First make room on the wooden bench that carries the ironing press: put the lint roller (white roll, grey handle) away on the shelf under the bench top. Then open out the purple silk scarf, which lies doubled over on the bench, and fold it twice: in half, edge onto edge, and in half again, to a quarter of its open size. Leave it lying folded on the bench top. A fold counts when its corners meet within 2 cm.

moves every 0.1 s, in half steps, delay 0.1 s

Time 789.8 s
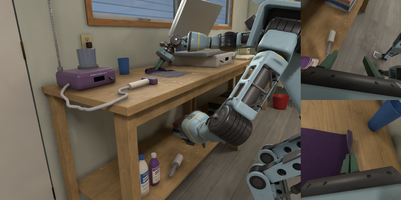C516 R504548570438577486431454556002e612509558 L553636489529577557589500455078e555565388

R510466485494500494500
R513454477494500494500
R514452476494500494500
R512452475494500494500
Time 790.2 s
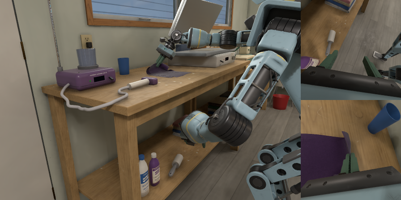C516 R506541567441579484429458557002e613506560 L553636489529577557589500455078e555565388

R513456473493500493500
R512456472492500490500
R512454472492500490500
R511456469494500491500
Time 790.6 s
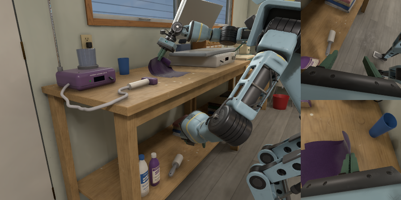C516 R508531561446581480427466559002e613500560 L553636489529577557589500455078e555565388

R510458471493500493500
R509456472494500494500
R508458474494500494500
R508458474494500494500
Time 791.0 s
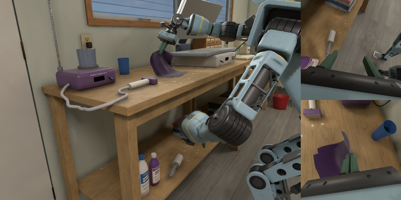C516 R511520555450583476426473561002e612493557 L553636489529577557589500455078e555565388

R507460476494500494500
R506460477496498495500
R505464482498500496500
R503478488
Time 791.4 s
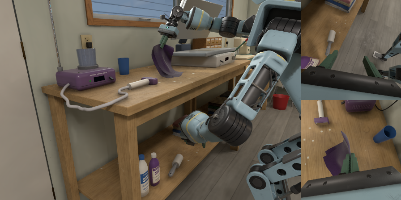C516 R512512550453584473424477561002e611489554 L553636489529577557589500455078e555565388

R501492496
hold
hold
hold
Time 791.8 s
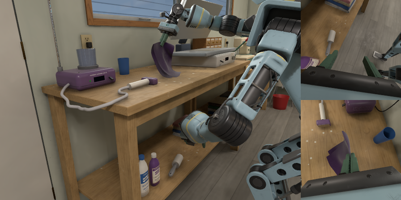C516 R512510549454585474425478562002e610487553 L553636489529577557589500455078e555565388

hold
hold
hold
hold
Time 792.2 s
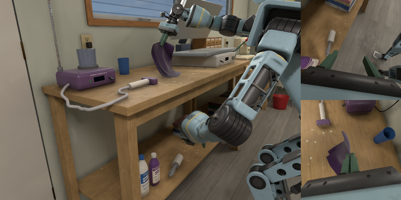C516 R512510549454585474425478562002e610487553 L553636489529577557589500455078e555565388

hold
hold
hold
hold
